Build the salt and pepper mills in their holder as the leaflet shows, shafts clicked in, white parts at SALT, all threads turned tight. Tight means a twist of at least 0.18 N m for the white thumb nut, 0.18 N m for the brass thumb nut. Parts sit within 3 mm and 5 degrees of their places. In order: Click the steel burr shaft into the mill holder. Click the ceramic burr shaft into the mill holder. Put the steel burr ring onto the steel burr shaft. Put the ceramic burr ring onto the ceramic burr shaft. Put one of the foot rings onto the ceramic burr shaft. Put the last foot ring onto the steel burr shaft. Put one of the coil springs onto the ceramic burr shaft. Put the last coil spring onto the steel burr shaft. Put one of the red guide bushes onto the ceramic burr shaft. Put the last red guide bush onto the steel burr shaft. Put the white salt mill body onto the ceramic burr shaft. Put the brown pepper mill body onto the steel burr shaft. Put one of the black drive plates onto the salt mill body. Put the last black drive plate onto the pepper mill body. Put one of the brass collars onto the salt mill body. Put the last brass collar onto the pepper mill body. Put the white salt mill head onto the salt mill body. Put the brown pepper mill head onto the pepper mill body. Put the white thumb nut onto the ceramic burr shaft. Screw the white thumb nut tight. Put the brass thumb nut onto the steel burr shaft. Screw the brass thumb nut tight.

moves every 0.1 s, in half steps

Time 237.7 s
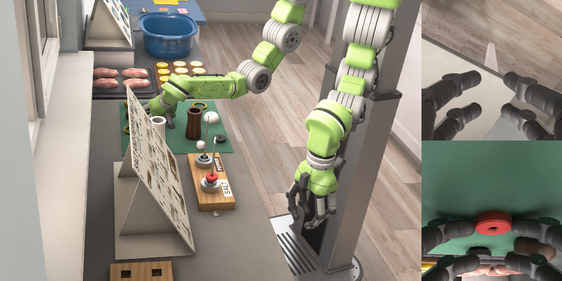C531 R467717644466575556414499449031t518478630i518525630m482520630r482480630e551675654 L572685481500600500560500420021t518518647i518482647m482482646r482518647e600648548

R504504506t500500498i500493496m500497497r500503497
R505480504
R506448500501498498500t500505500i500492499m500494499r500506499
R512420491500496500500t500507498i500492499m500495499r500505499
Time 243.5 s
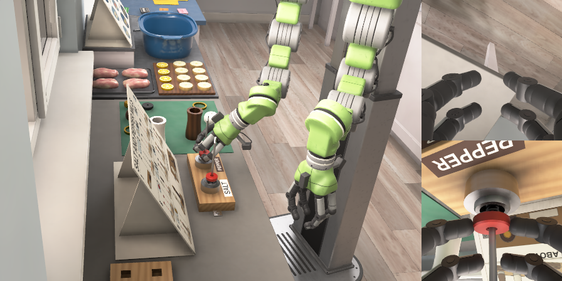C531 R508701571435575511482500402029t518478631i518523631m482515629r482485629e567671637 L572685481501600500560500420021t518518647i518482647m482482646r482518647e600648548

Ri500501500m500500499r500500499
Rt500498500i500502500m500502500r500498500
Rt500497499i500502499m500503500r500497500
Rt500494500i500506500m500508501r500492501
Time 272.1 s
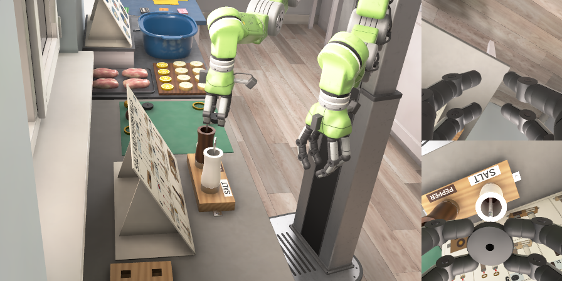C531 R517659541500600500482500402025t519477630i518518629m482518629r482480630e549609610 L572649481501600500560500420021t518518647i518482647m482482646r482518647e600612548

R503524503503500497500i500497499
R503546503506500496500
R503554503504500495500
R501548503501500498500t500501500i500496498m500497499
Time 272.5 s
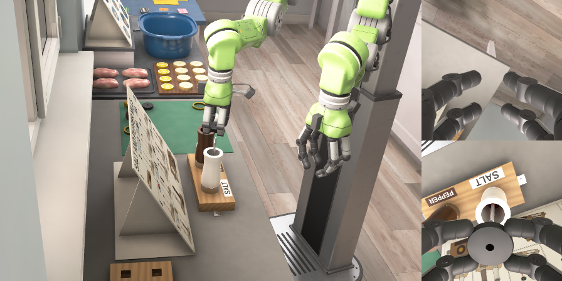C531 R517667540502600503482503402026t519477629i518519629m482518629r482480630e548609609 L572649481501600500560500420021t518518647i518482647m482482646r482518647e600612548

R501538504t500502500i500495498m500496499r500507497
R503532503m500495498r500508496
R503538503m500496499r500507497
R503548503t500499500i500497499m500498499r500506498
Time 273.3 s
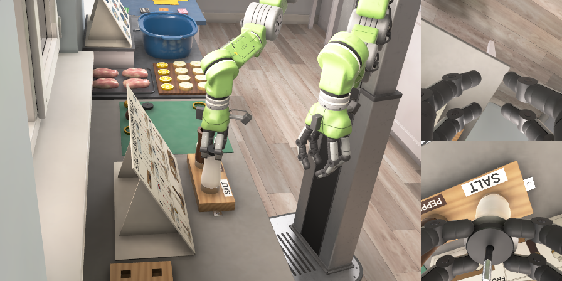C531 R517684540503600503482504402025t519478629i518518629m482518629r482480630e548612609 L572649481501600500560500420021t518518647i518482647m482482646r482518647e600612548

Rt500500501i500498500m500498499r500505498
Ri500497500m500497499r500506498
Rm500498499r500505498
Ri500498500m500499500r500503500
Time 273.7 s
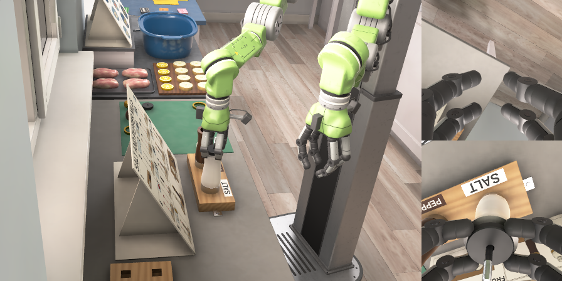C531 R517683540502600503482503402025t519477629i518519629m482518629r482480630e548612609 L572649481500600500560500420021t518518647i518482647m482482646r482518647e600612548

Ri500500499r500501500
Rt500499500i500501500m500501500r500499500
R501500504500498500500t500498499i500502499m500502499r500499499
R501482504497500501500t500497499i500502500m500503499r500498499
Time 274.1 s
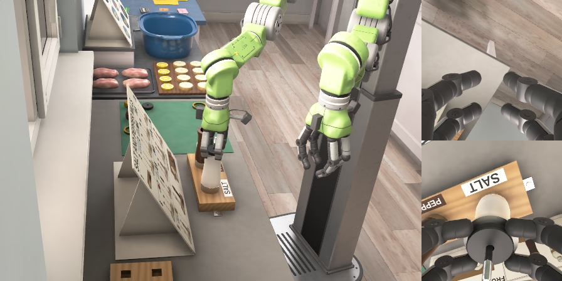C531 R517684540503600503483503402028t519477629i518520629m482519629r482478630e548612609 L572649481501600500560500420021t518518647i518482647m482482646r482518647e600612548

R501454504496500501500t500496500i500503500m500504500r500497500
R493430512494500500500t500495501i500508501m500508501r500493500
R481420529497498501500
R463438550500494500500t500498501i500506501m500506501
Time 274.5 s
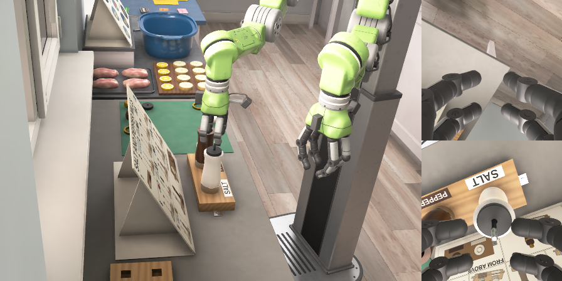C531 R515671543502600499483499401039t519471630i518526629m482526630r482473630e548614613 L572649481500600500560500420021t518518647i518482647m482482646r482518647e600612548

R444468571500490500500i500503501
R433494584502488501500
R431504590502488501500
R435508591503488499500
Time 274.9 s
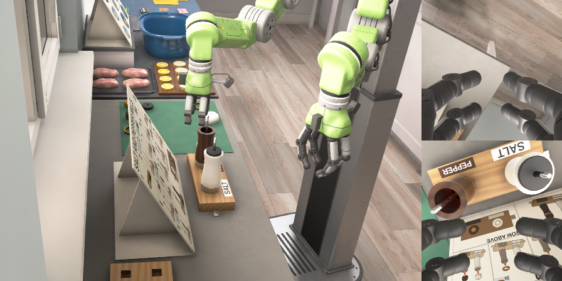C531 R503668559501600499491499400042t519471630i518529630m482529630r482471630e544619623 L572649481500600500560500420021t518518647i518482647m482482646r482518647e600612548

R439510593502488501500
R442514594502488501500
R448520596502488501500
R452524597502488501500
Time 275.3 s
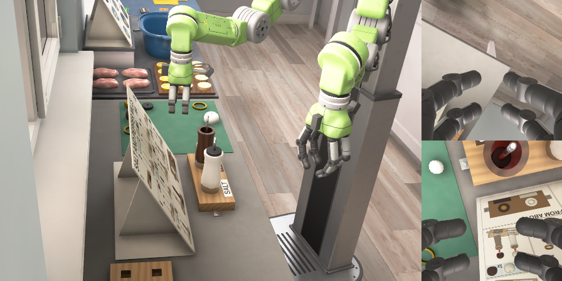C531 R490671578502600499500499400042t519471630i518529630m482529630r482471630e541623634 L572649481500600500560500420021t518518647i518482647m482482646r482518647e600612548

R456530597502488501500
R461534596502490501500
R465538598502490501500
R466540598501488503500
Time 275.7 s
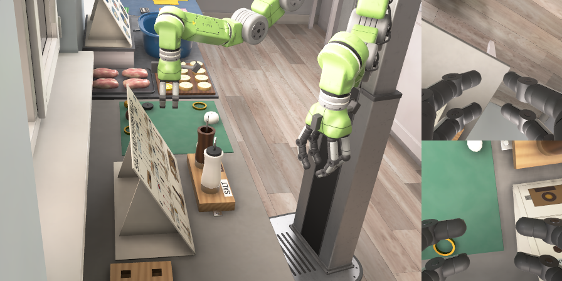C531 R482678598501600500508500400042t519471630i518529630m482529630r482471630e541628645 L572649481500600500560500420021t518518647i518482647m482482646r482518647e600612548

R469540597499488502500
R471540598500490500500e504512542
R469540597502490501500e501510539
R469542597502490501500e500510536
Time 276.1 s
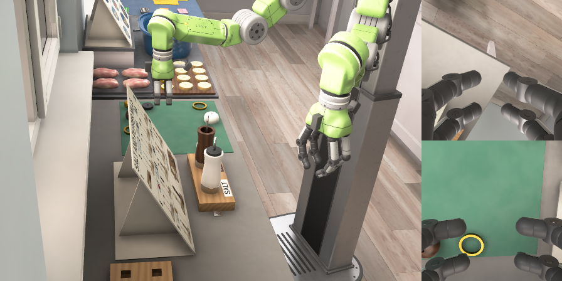C531 R475687619501600500516499401042t519471630i518529630m482529630r482471630e543632654 L572649481500600500561500420021t518518647i518482647m482482646r482518647e600612548

R471542598501488503500e498512533
R471540598499488502500
R469540597501490503500
R469540597501490503500
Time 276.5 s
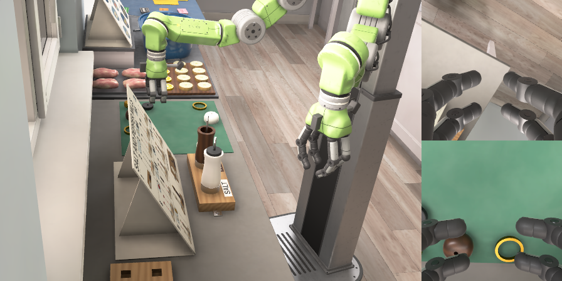C531 R469695636501600499524499403042t519471630i518529630m482529630r482471630e542634661 L572649481500600500560500420021t518518647i518482647m482482646r482518647e600612548

R469540597502488501500
R470540595500488500500
R468540595501490503500
R474536582501492503500
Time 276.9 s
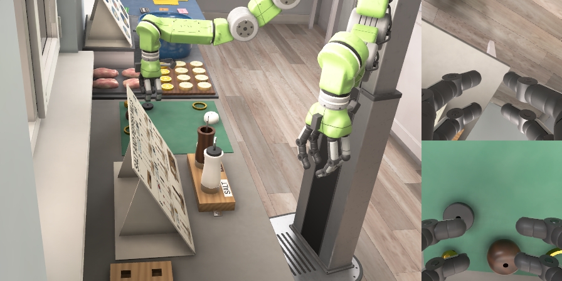C531 R462705659501600500532499405042t519471630i518529630m482529630r482471630e538634668 L572649481500600500560500420021t518518647i518482647m482482646r482518647e600612548

R481526563501494503500
R490514539501496503500
R496504518
hold
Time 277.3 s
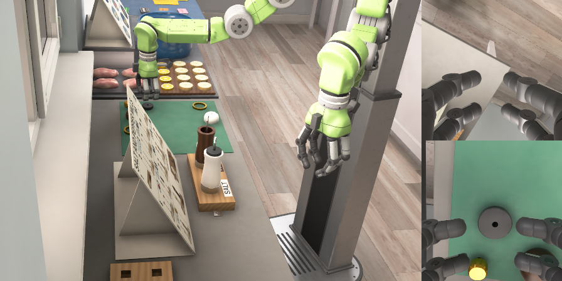C531 R459709668500600500536500407042t519471630i518529630m482529630r482471630e535633670 L572649481501600500560500420021t518518647i518482647m482482646r482518647e600612548

R502498501500500500500
R503498499
hold
R503514499
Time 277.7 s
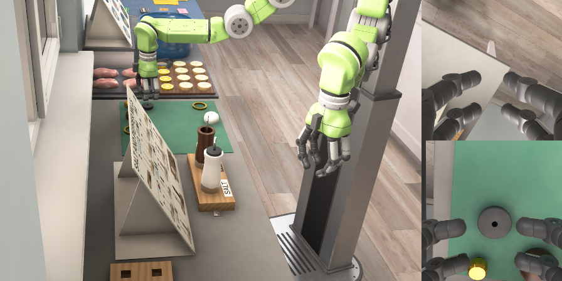C531 R459709668500600500536500407042t519471630i518529630m482529630r482471630e535633670 L572649481501600500560500420021t518518647i518482647m482482646r482518647e600612548

R507540498
R507552498
R504546499
R500528500
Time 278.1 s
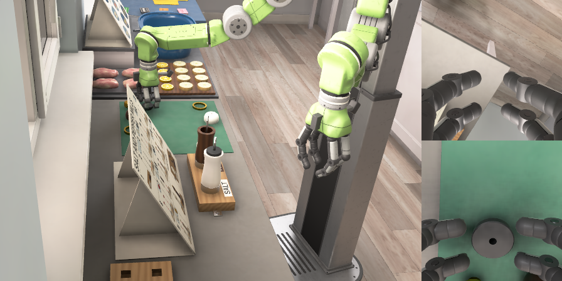C531 R460718668500600500536500407042t519471630i518529630m482529630r482471630e534634670 L572649481501600500560500420021t518518647i518482647m482482646r482518647e600612548

R502512501
hold
hold
hold
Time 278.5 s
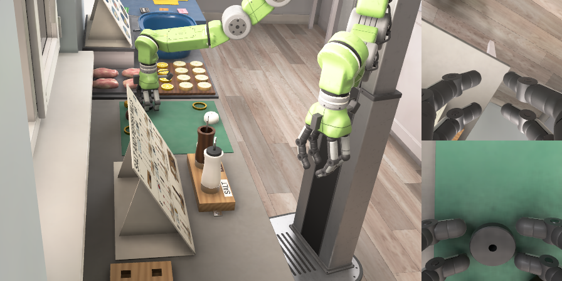C531 R460720668500600500536500407042t519471630i518529630m482529630r482471630e533634670 L572649481501600500560500420021t518518647i518482647m482482646r482518647e600612548

hold
hold
R501498498
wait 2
Rt500502500
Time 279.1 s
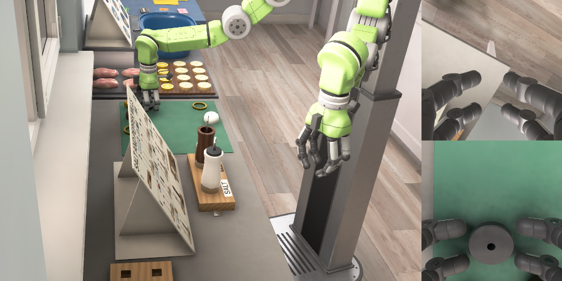C531 R460720667500600500536500407042t519471630i518529630m482529630r482471630e533634670 L572649481501600500560500420021t518518647i518482647m482482646r482518647e600612548

Rt500508500i500494500m500494500r500506500
Rt500513500i500488500m500489500r500511500
Ri500488500m500488500r500511500
Rt500507500i500488500m500488500r500511500
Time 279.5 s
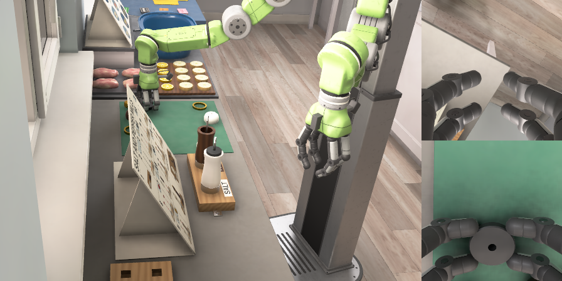C531 R460720667500600500536500407022t519482631i518520631m482521631r482480630e533634670 L572649481501600500560500420021t518518647i518482647m482482646r482518647e600612548

Rt500493500i500498500m500499500r500505501
Rt500495499i500497498m500497498r500502499
Rt500499498i500495496m500494496r500505496
Rt500501498m500494496
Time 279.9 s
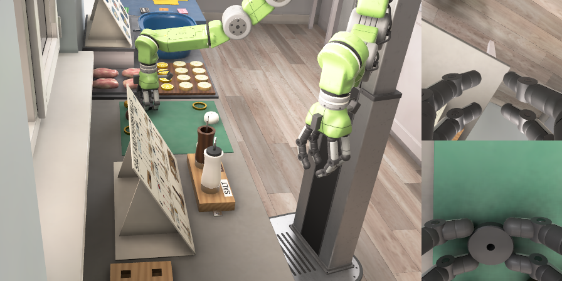C531 R460720667500600500536500407024t519478630i518518630m482519630r482480631e533634670 L572649481501600500560500420021t518518647i518482647m482482646r482518647e600612548

R503486499t500502498i500495497
R506462494t500500499i500497498m500496498
R516444474500504500500i500497499m500497499
R532438448500510500500
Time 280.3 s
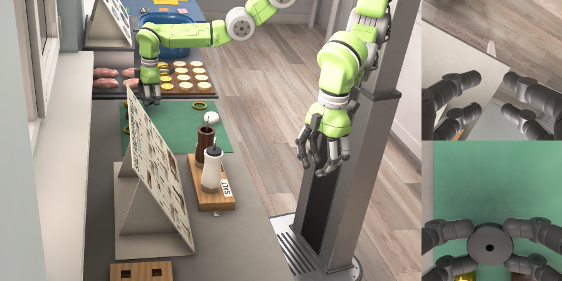C531 R462711663500600500534500406024t519478629i518517629m482518629r482479630e537635669 L572649481501600500560500420021t518518647i518482647m482482646r482518647e600612548

R544440427500512500500t500502500i500496498m500496498r500507497
R547446417501514498500i500495498m500495498
R548450413501514498500i500494498m500494498r500508497
R548452413501514498500
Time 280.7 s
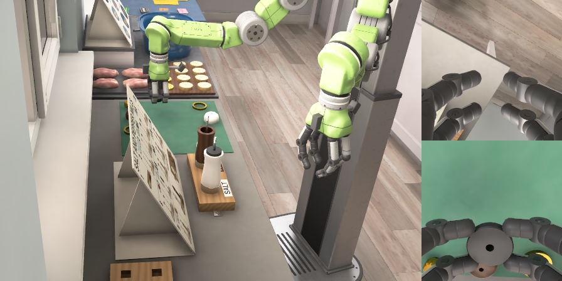C531 R471700646499600501524501403023t519479629i518517629m482518629r482480630e546636665 L572649481501600500561500420021t518518647i518482647m482482646r482518647e600612548

R550452414499514497500
R548450413498514499500
R548452413498514499500
R550452414499514497500t500502499
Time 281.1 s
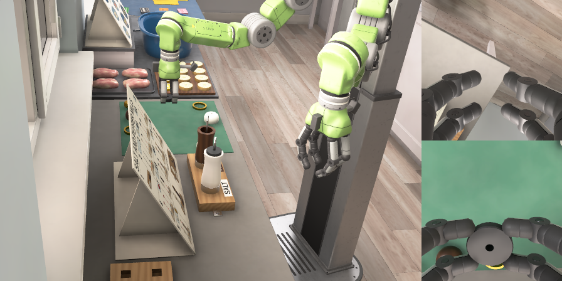C531 R481690627499600500514500401022t519478629i518517629m482518629r482479630e551636660 L572649481501600500560500420021t518518647i518482647m482482646r482518647e600612548

R550450414499514497500
R548450413499514497500
R549450411498514499500
R548450413500514500500
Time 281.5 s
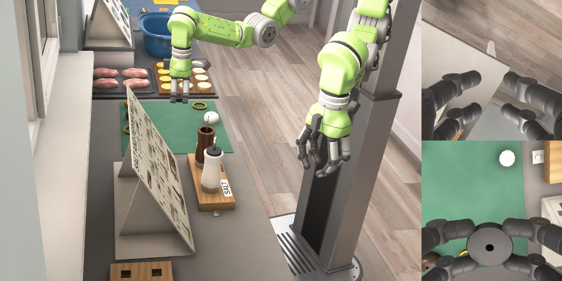C531 R491680608499600500504500400022t519479629i518517629m482518629r482480630e552634655 L572649481501600500560500420021t518518647i518482647m482482646r482518647e600612548

R550452414501514498500
R548450415499514497500
R550450414498514499500
R548450415498514499500
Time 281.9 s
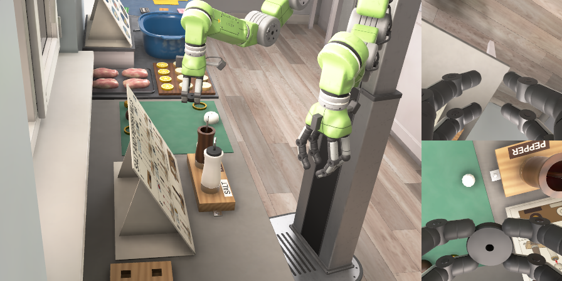C531 R501670590499600501494501400022t519479629i518517629m482518629r482480630e552629646 L572649481501600500560500420021t518518647i518482647m482482646r482518647e600612548

R549452418498514499500
R547450417498514499500
R543456428498512499500
R532466446498510499500
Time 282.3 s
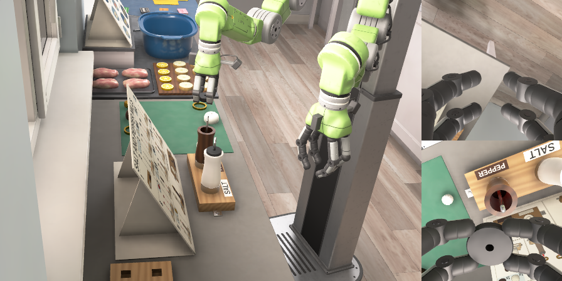C531 R510660573500600500484500401022t519479629i518517629m482518629r482480630e551623635 L572649481501600500560500420021t518518647i518482647m482482646r482518647e600612548

R520480469t500501500i500496498m500496498r500507497
R510490489t500499500i500498499m500498499r500506498
Re502476501
R501498504
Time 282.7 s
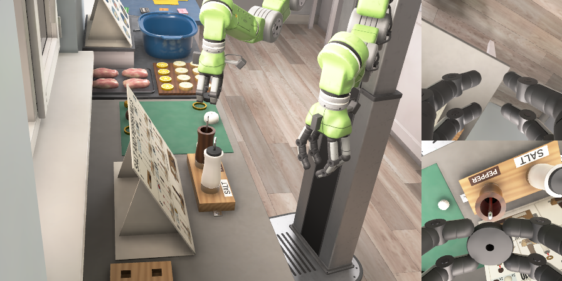C531 R512659570500600500483500402024t519478629i518517630m482518630r482479630e551621632 L572649481501600500560500420021t518518647i518482647m482482646r482518647e600612548

Rt500501500r500505498
hold
R501514503503500499500
R502540501
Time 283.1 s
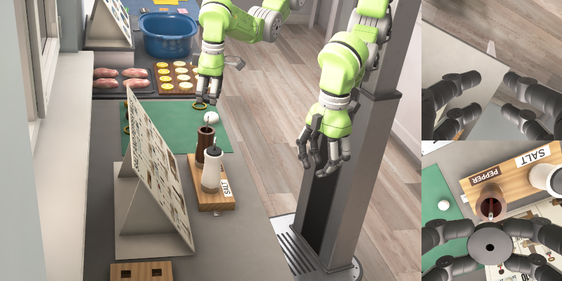C531 R512660570500600501483501402024t519478630i518517630m482518630r482479630e551621632 L572649481500600500560500420021t518518647i518482647m482482646r482518647e600612548

R504554501503500499500
R503552503i500496498m500496498r500506497
R501542503i500495498r500507497
R501534503t500502499m500495497
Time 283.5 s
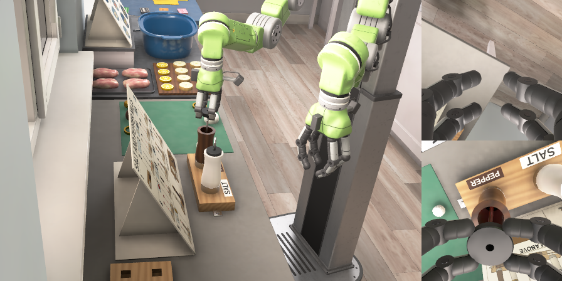C531 R512671570501600502483502402023t519478630i518517629m482518629r482480630e551626632 L572649481501600500560500420021t518518647i518482647m482482646r482518647e600612548

R503536503t500500499i500497499m500497499r500505498
R502548505
R501550503
R499542502t500501500r500506498
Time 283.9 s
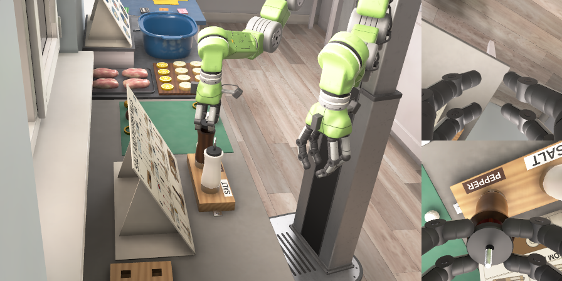C531 R512681570501600502483502402023t519478629i518517629m482518629r482479630e552630633 L572649481500600500560500420021t518518647i518482647m482482646r482518647e600612548

R501526503i500496498m500496498r500507497
Ri500497499m500497499r500506498
hold
Re499482497
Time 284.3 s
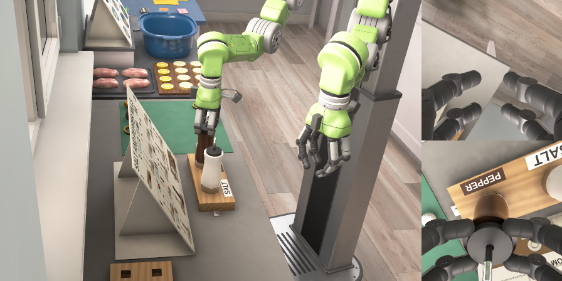C531 R512684570501600502483502402023t519478629i518517630m482518630r482479630e553631634 L572649481501600500560500420021t518518647i518482647m482482646r482518647e600612548

hold
hold
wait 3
R501498504
hold
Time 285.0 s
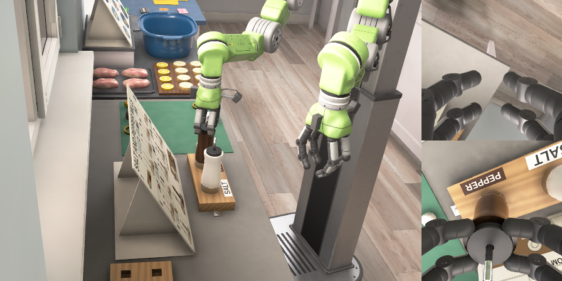C531 R512683570501600502483502402023t519478629i518517630m482518630r482479630e553631634 L572649481501600500560500420021t518518647i518482647m482482646r482518647e600612548

hold
Rr500505498
Ri500499499m500499499r500503499
R501500503500502500500t500499500i500500501m500501500r500500501
Ri500501500r500499500
R501494503t500498500i500502500m500502500r500498500
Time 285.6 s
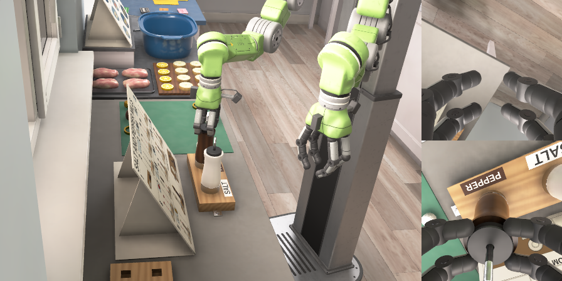C531 R512684570501600502482502402025t519478629i518518630m482519630r482478631e553631634 L572649481501600500560500420021t518518647i518482647m482482646r482518647e600612548

R501472503497500501500t500497500i500502500m500502500r500498500
R501446504t500496500i500503500m500504500r500497500
R495426509497500501500t500492501i500512500m500510500r500491500
R488424515498502499500t500492502i500512500m500510500r500491500
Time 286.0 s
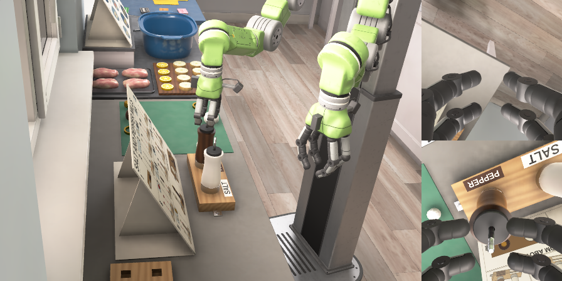C531 R512674571500600500482500402034t519473630i518522630m482524630r482475631e552629634 L572649481501600500560500420021t518518647i518482647m482482646r482518647e600612548

R480450520500504500500t500495502m500508501
R473478526500506500500t500498501r500497500
R460498539503510499500
R443504552500514500500t500500499m500501500
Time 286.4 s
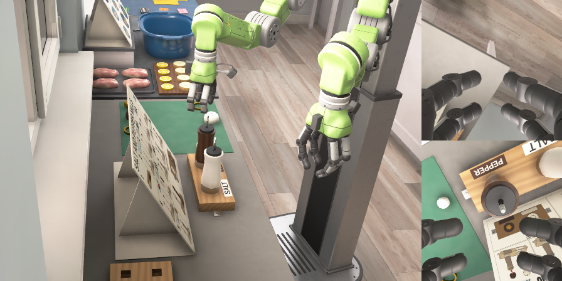C531 R506668576500600500477500403048t519468631i518532630m482531631r482468631e550626636 L572649481500600500560500420021t518518647i518482647m482482646r482518647e600612548

R431512560500516500500
R427518567500518500500
R424522568500518500500
R424530568502518501500
